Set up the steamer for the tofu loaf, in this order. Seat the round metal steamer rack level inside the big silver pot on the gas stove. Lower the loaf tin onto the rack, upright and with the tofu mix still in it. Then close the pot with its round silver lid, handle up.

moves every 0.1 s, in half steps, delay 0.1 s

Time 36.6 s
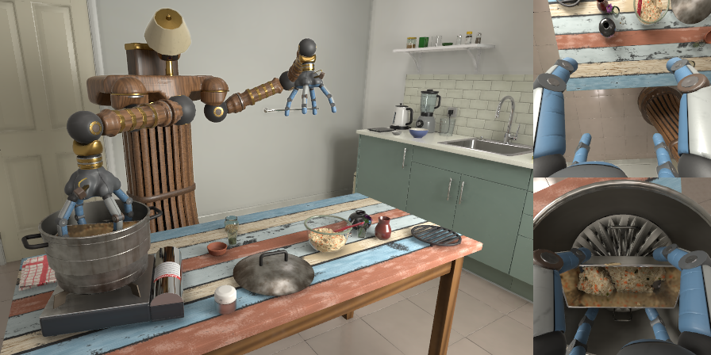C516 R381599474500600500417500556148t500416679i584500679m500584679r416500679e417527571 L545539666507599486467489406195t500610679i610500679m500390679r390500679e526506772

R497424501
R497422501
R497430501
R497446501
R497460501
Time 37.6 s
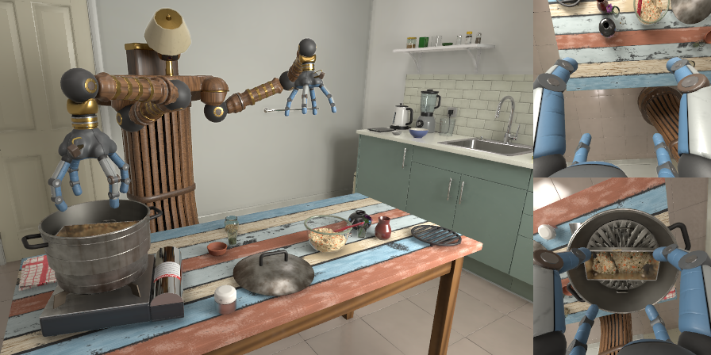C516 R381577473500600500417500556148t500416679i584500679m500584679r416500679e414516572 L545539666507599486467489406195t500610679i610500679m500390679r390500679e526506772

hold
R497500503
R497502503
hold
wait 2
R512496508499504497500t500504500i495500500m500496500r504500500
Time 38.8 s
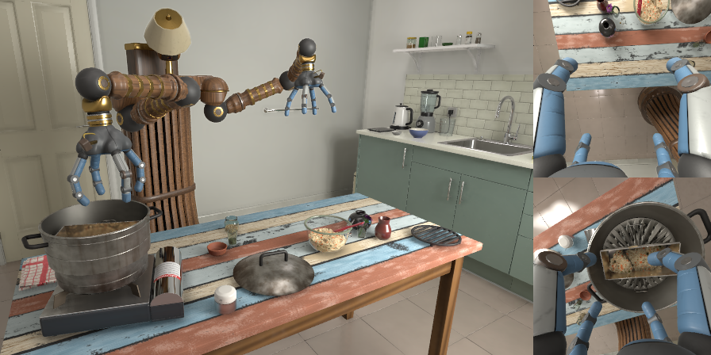C516 R395575480511599492429513569121t500429679i569500679m500569679r431500679e423512583 L546539666507599486467489406195t500610679i610500679m500390679r390500679e526506772

R577490539491528482500t500507500i488500500m500488500r512500500
R577494539489528482500t500512500i488500500m500488500r512500500
R577498539489528482500t500512500i488500500m500488500r512500500
R579500540489528482500t500512500i488500500m500488500r512500500
R579506540489528482500t500512500i488500500m500488500r512500500
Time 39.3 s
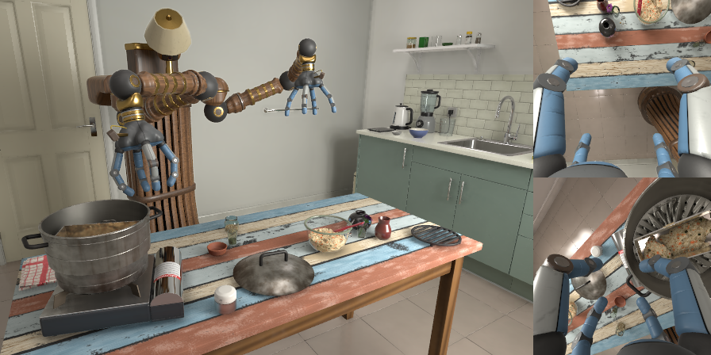C516 R416574489523595479451530582092t500442679i553500679m500553679r447500679e434509599 L546539666507599486467489406195t500610679i610500679m500390679r390500679e526506772

R579512540490528480500t500512500i488500500m500488500r512500500e544518581
R579518540490528480500t500512500i488500500m500488500r512500500e542524582
R581524540489528482500t500512500i488500500m500487500r512500500
R583532541489528482500t500512500i494500500m500494500r506500500
R585536542489528482500t500507500i495500500m500494500r506500500
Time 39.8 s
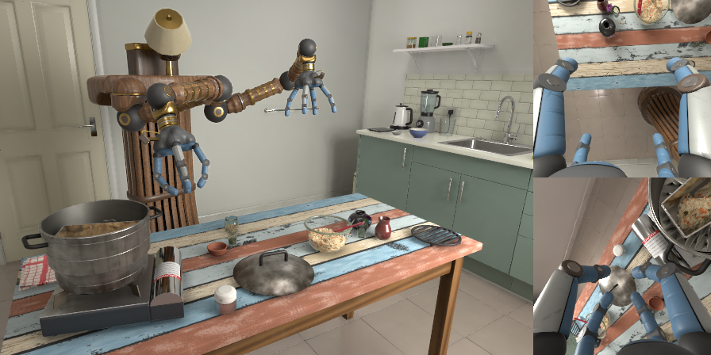C516 R439579499531587462482545588055t500461679i536500679m500536679r464500679e445513623 L546539666507599486467489406195t500610679i610500679m500390679r390500679e526506772

R583542541489526482500t500505500i497500500
R581548540489526483500t500502499i495500498m500495498r505500498
R578554537489526483500t500508497i487500495m500487495r512500495
R576558537491524484500t500501500i499500500m501500500r500501500
R574562536491522484500t500500501i503500501m500503501
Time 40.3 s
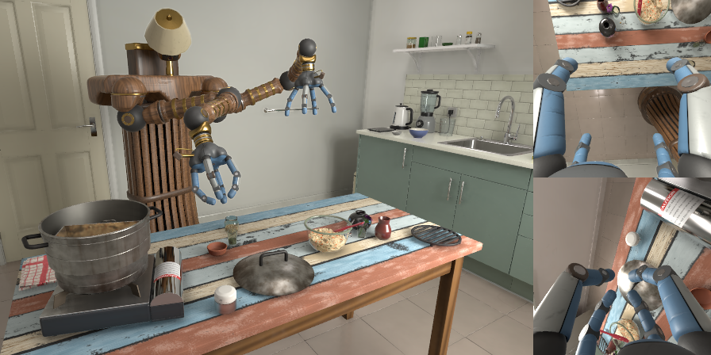C516 R462591510533577446512554584036t500470677i526500676m500526677r474500676e453524648 L546539666507599486467489406195t500610679i610500679m500390679r390500679e526506772

R572564535491522484500r494500503
R571568535491522484500m500503501r497500501e503556560
R567572533492520487500
R565574533492520487500
R565574533492518487500
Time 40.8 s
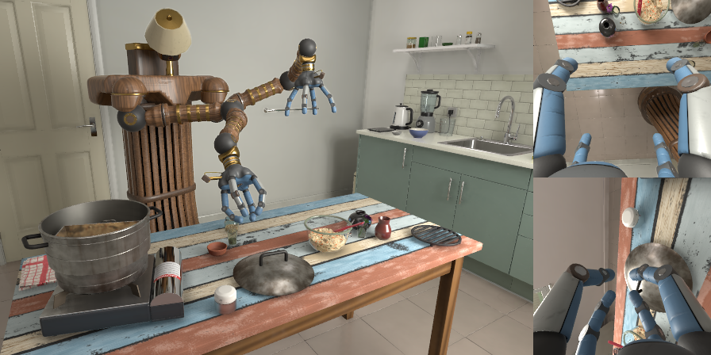C516 R482610518531568434536556574043t500468679i531500678m500531679r468500679e454539666 L546539666507599486467489406195t500610679i610500679m500390679r390500679e526506772

R561568531491516489500
R554560527493516489500
R542546521494512492500e500504500
R525530513498508495500e502494494
R511514506499504497500e501496492
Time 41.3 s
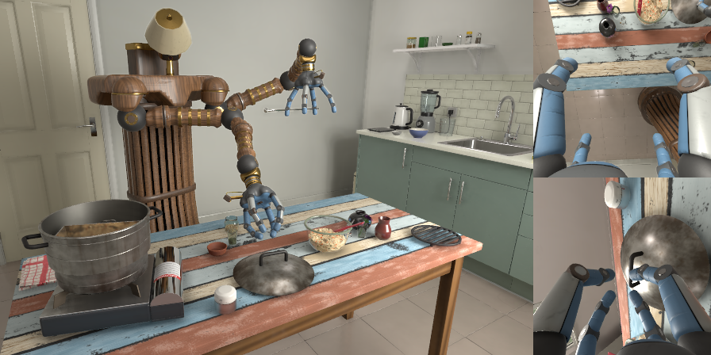C516 R497626525526561425551557564043t500468679i532500678m500531679r468500679e453548673 L546539666507599486467489406195t500610679i610500679m500390679r390500679e526506772

Re502498494
hold
hold
hold
hold
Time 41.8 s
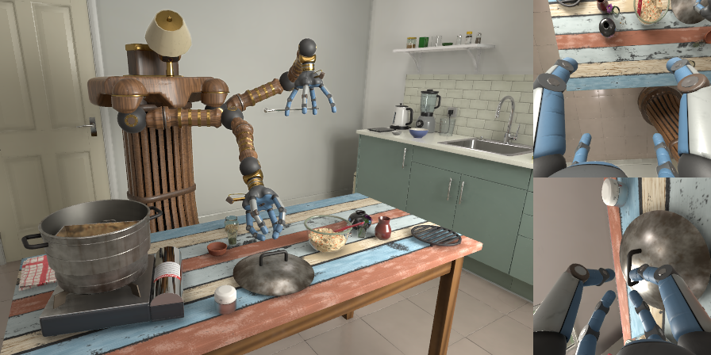C516 R498627526526560425552557564043t500468679i532500678m500531679r468500679e453548673 L546539666507599485467489406195t500610679i610500679m500390679r390500679e525507772

R494500498
R494500498
R494500498
hold
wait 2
R500512494501500498500
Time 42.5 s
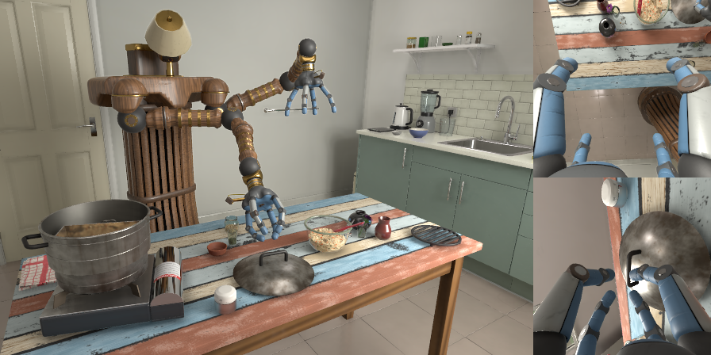C516 R498627525526561425552557564043t500468679i532500678m500531679r468500679e453549673 L546539666507599486467489406195t500610679i610500679m500390679r390500679e525507772

R503528486
R505538480
R506538477
R506530477
R505522479
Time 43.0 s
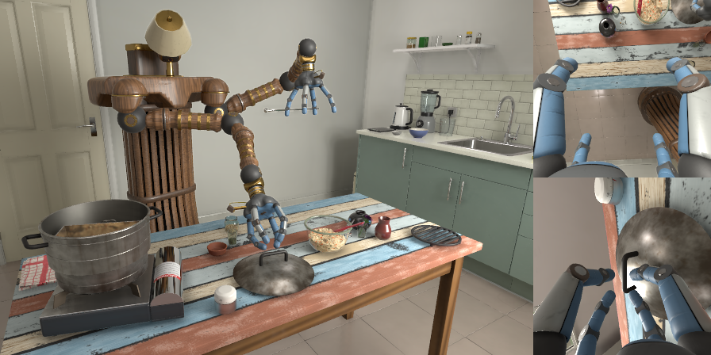C516 R500635520526561425553556564043t500468679i532500678m500531679r468500679e454556667 L546539666507599485467489406195t500610679i610500679m500390679r390500679e525507772

R503518478e502500463
R503516480e502498463
R501508490501500498500e501500477
Re501504492
hold
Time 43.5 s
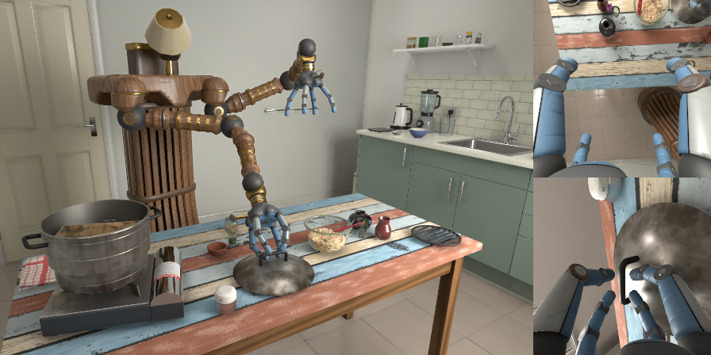C516 R501640516526561425553556564043t500468679i532500678m500531679r468500679e454557661 L546539666507599486467489406195t500610679i610500679m500390679r390500679e526506772

hold
hold
hold
Rt500505500i496500500m500495500r505500500
hold
Rt500505500m500495500r505500500
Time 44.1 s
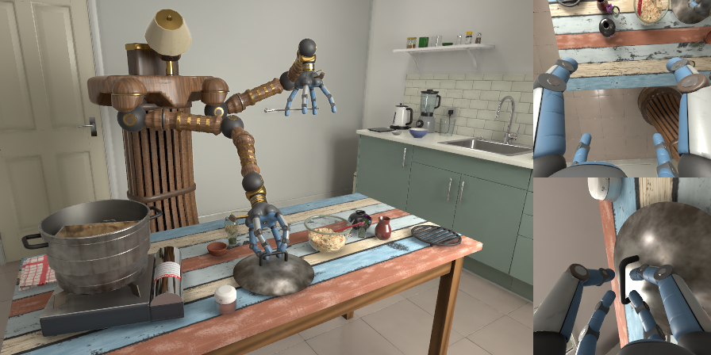C516 R501640516526561425553556564042t500469679i531500678m500531679r469500679e454557662 L546539666507599486467489406195t500610679i610500679m500390679r390500679e525506772

Rt500505500i496500500m500495500r505500500
Rt500505500i496500500m500495500r505500500
Rt500505500i496500500m500495500r505500500
Rt500505500i496500500m500495500r506500500
Rt500505500i496500500m500495500r506500500
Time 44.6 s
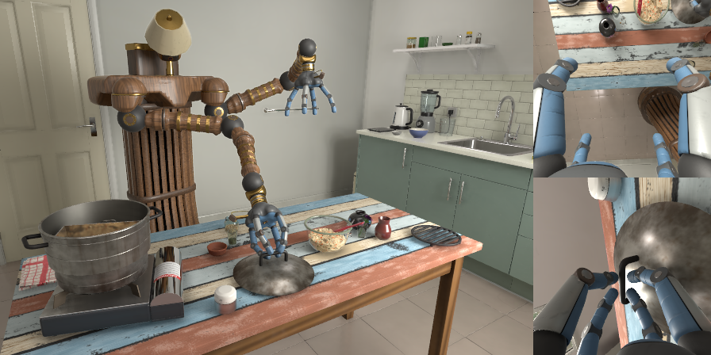C516 R501640516526561425553556564026t500478679i525500679m500523679r477500679e454557662 L546539666507599486467489406195t500610679i610500679m500390679r390500679e525506772

Rt500505500i496500500m500497499r506500499
Rt500500499i495500500m500499499r502500499
Rt500499499i498500500
Rt500504498i496500498m500493497r506500497
Rt500509497i493500495m500488495r511500495
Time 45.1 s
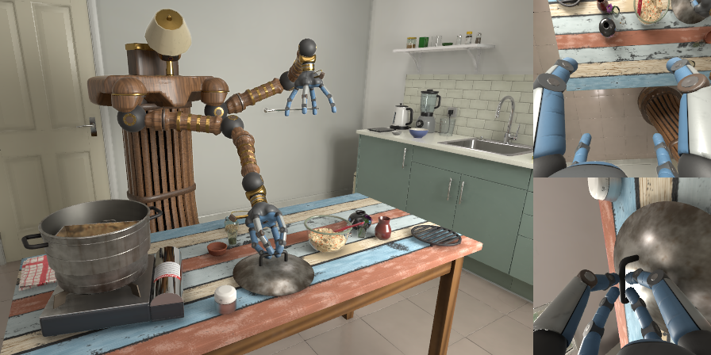C516 R501640516526561425553556564022t500480679i521500679m500522679r480500679e454557662 L546539666507599486467489406195t500610679i610500679m500390679r390500679e525506772

Rt500508497m499489496
hold
Ri494499497r508501496
Ri494498498
hold
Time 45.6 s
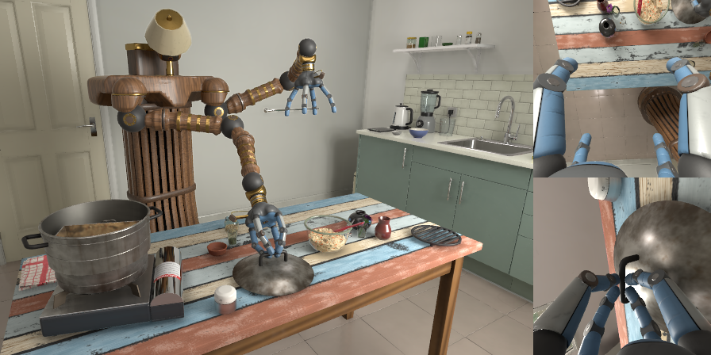C516 R501640516526561425553556564017t500482679i520501677m501519679r483499679e454557662 L546539666507599485467489406195t500610679i610500679m500390679r390500679e525506772

hold
R496484499
R496466499i495497497m498491495r507502497
R492440497i493497497m497490495
R484422497
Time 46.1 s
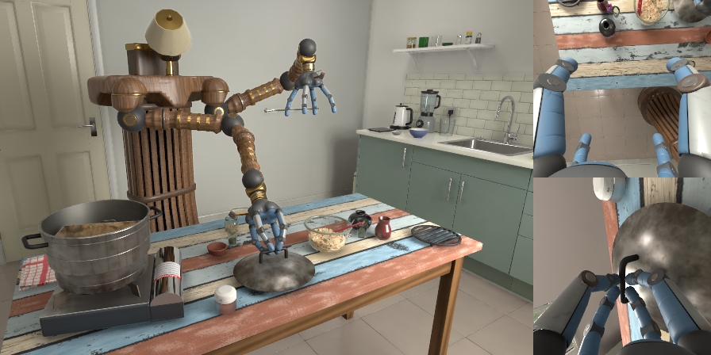C516 R501635516526561425553556564017t500483679i520501678m501519679r483499679e455554662 L546539666507599486467489406195t500610679i610500679m500390679r390500679e525506772

R479408495t500507497i492497496m497490495r508503496
R471404492t500508496i491497495m497489494r509504495
R462402489i490497494m497488493r510504494e497432501
R454406486e496436499
R445412481i491496495e495446496
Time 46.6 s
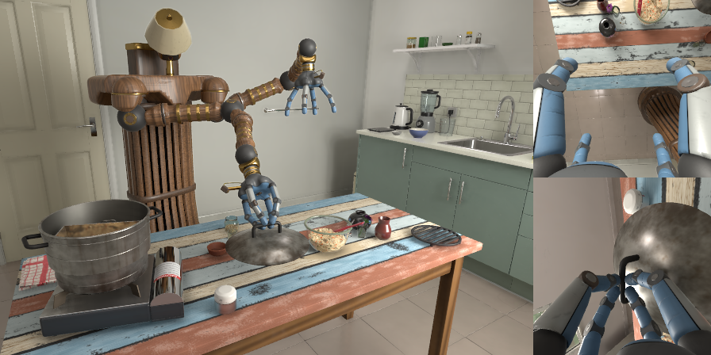C516 R493607513527561425553556564016t500483679i519501678m501519679r484499678e454535665 L546539666507599486467489406195t500610679i610500679m500390679r390500679e526506772

R437418481r510504495e494454492
R433418479e494456492
R433418479e494456487
R432420477e493454485
R432422477e491452482
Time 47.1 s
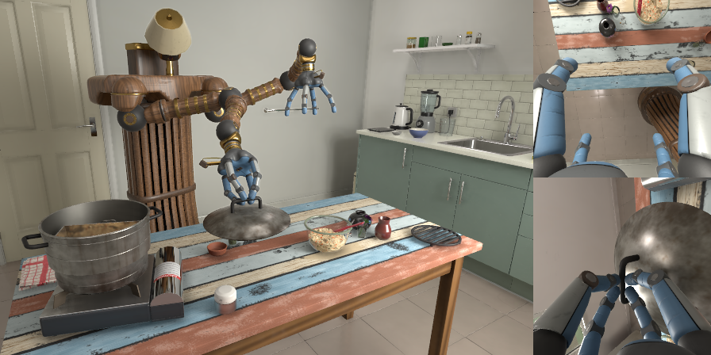C516 R478588509527561425553556564016t500483679i519501678m501519679r484499678e453525664 L546539666507599486467489406195t500610679i610500679m500390679r390500679e526506772

R429424478e490452480
R426428477e489456475
R420434475i491495495m496488494r510505495e489460471
R417442472e492470468
R411452470e504508463
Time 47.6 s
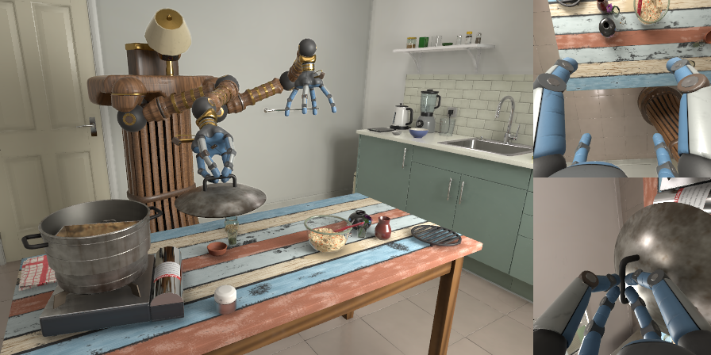C516 R458569502527561425553556564016t500483679i519501678m501519679r484499678e450512658 L546539666507599485467488406195t500610679i610500679m500390679r390500679e526506772

R407460470e505514455
R405470470e498496451
R401478468e492484442
R399488468e492488438
R399494468i491494495r510506495e489492433
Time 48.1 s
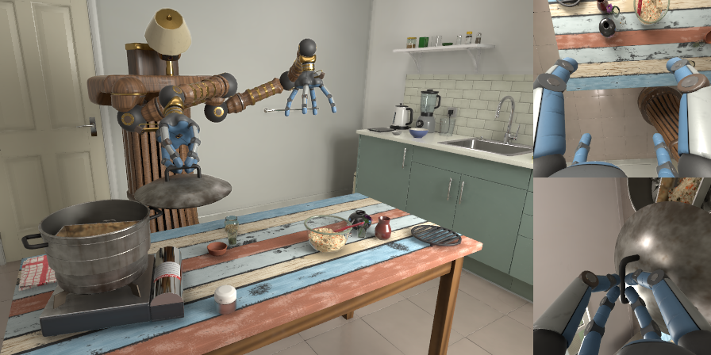C516 R430560493526561425553556564016t500483679i519500678m501519679r484499679e448509642 L546539666507599485467488406195t500610679i610500679m500390679r390500679e526506772

R399500468e489502427
R399504468e497534421
R399504468e494538418
R399504468e482516418
R399502468e472498416
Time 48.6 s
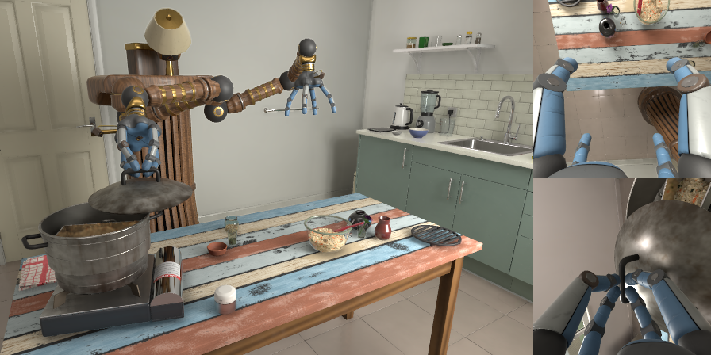C516 R404561484526561425553556564016t500483679i520500678m501519679r484500679e445513621 L546539666507599485467488406195t500610679i610500679m500390679r390500679e526507772

R398504469m494487494r509506495e467496417
R406506472e467498423
R418510474e468502432
R443516482
R467522491
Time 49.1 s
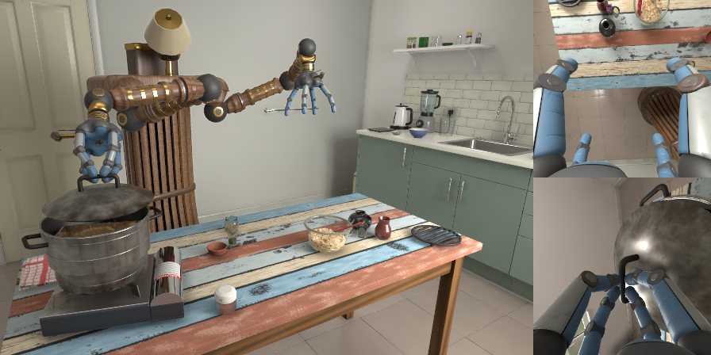C516 R383563477527561425553556564016t500483679i519500678m501519679r484500679e437512604 L545539666507599485467488406195t500610679i610500679m500390679r390500679e526506772

R486514497
hold
hold
hold
hold
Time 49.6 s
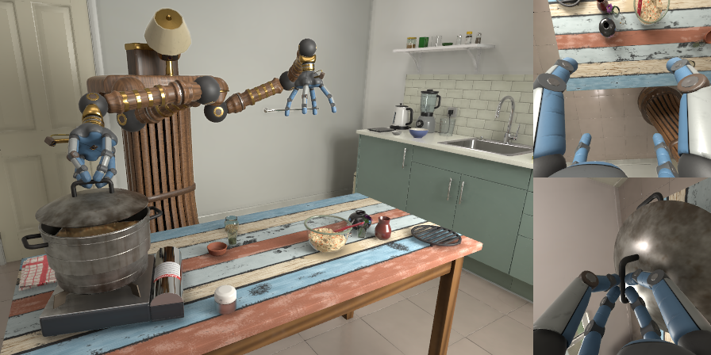C516 R380566476526561425553556564016t500483679i519500678m501519679r484500679e436513600 L546539666507599486467489406195t500610679i610500679m500390679r390500679e526506772

hold
Rt501508495i491494495m494487492
R499498502
hold
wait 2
R496508499
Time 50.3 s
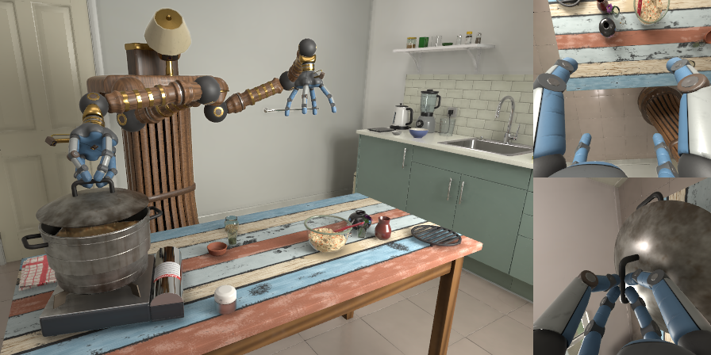C516 R380566476526561425553556564016t500483678i519500678m501519679r484500679e436513600 L546539666507599486467489406195t500610679i610500679m500390679r390500679e526506772

R497518497498500499500
R499522497
R498518499
R496512501t501508496m493487493
R495510502
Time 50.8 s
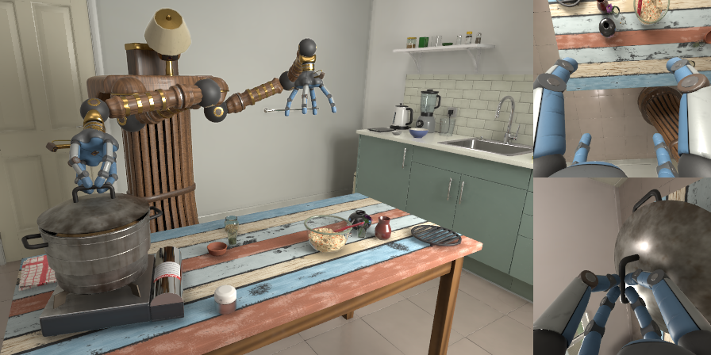C516 R381571475526560425553556563016t500483678i519500678m501519679r484500679e436516599 L546539666507599486467489406195t500610679i610500679m500390679r390500679e526506772

R497510501
R497510501
hold
hold
hold
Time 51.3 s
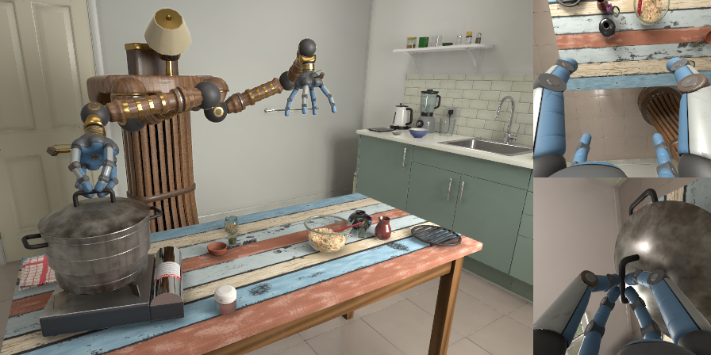C516 R381573476526560425553556563016t500483678i519500678m501519679r483500679e437518599 L546539666507599486467489406195t500610679i610500679m500390679r390500679e526506772

Rt501507496i492496496m496488494r509504495
R497498501t500503498i496497498m497495497r504503498
Rt500499500i501500500m500501500r499500500
R497496503t500499500
Rt500498500i502499500m499501500r498500500
R497496503t500498500i502499500m499502500r497501500
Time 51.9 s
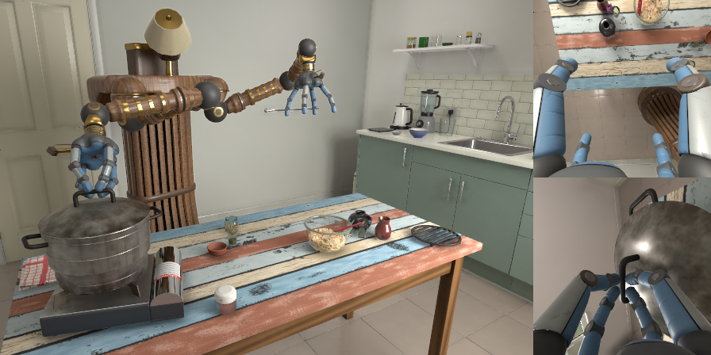C516 R380573476526560425553556563020t500482679i521501678m502521679r482499679e437518599 L546539666507599486467489406195t500610679i610500679m500390679r390500679e526506772

R496496505t500496500i504499500m499504500r496501500
R493492508t500490500i510500500m499509499r489500500
R490484516t500489500i510500500m499509499r488500500
R489476526i507500501m499507500
R486464535
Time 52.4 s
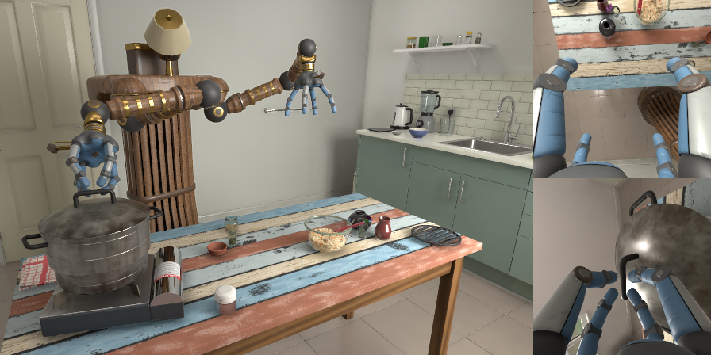C516 R380570479527560425553556563039t500471679i530500678m500529678r472500679e437515601 L546539666507599486467489406195t500610679i610500679m500390679r390500679e526506772

R483452538
R481440542
R481430542e508492520
R481428542e509498518
R482434540
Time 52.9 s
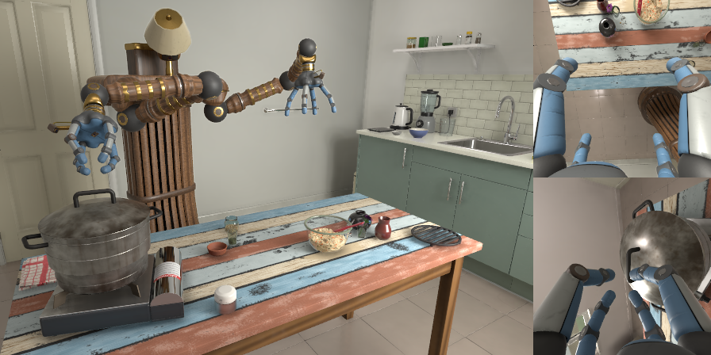C516 R376556489526560424553556563043t500469679i532500679m500531679r468500679e438510607 L546539666507599486467489406195t500610679i610500679m500390679r390500679e526506772

R485446533
R488460521e502500505
R492480510e505516498
hold
hold
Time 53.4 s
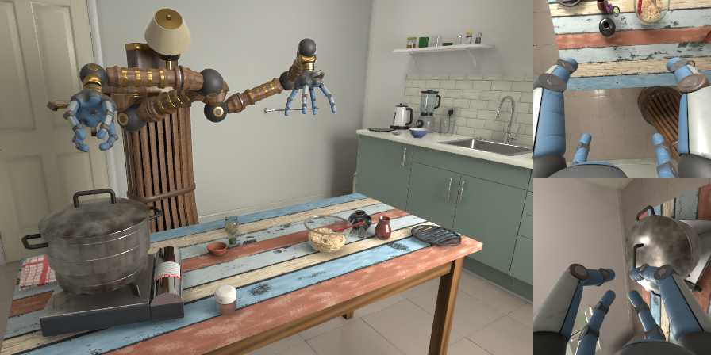C516 R373544497526560425553556563043t500469679i532500679m500531679r468500679e438507610 L546539666507599485467489406195t500610679i610500679m500390679r390500679e526507772

hold
hold
hold
hold
hold
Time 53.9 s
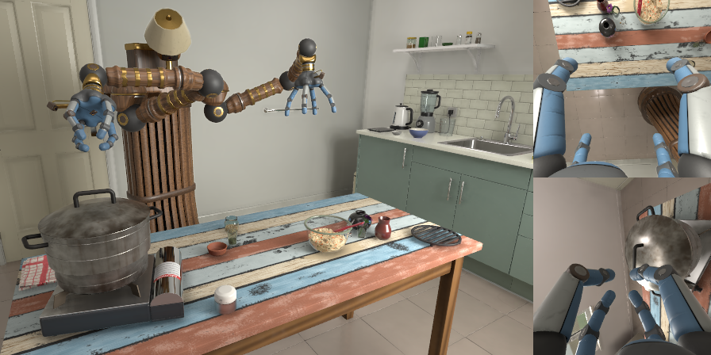C516 R373544496526560425553556563043t500469679i532500679m500531679r468500679e438507610 L546539666507599485467489406195t500610679i610500679m500390679r390500679e526506772

hold
hold
hold
hold
hold
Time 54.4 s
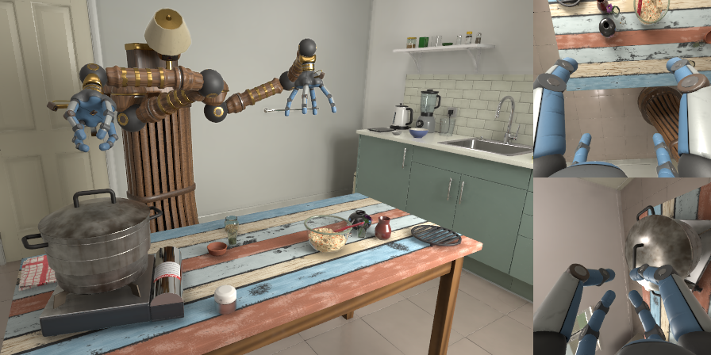C516 R373544496526560425553556563043t500469679i532500679m500531679r468500679e438507610 L546539666507599486467489406195t500610679i610500679m500390679r390500679e526507772

hold
hold
hold
hold
hold
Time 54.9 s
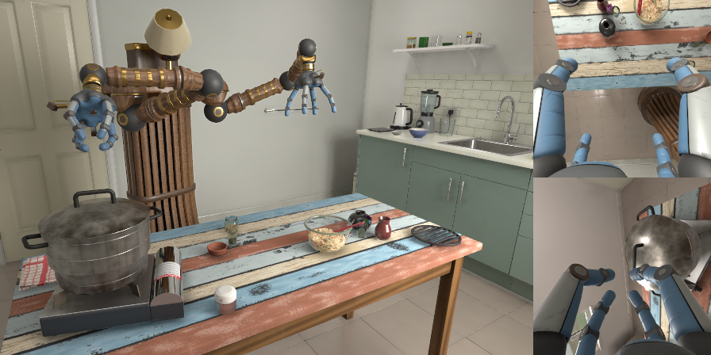C516 R373544496526560425553556563043t500469679i532500679m500531679r468500679e438507610 L546539666507599486467489406195t500610679i610500679m500390679r390500679e526507772

done
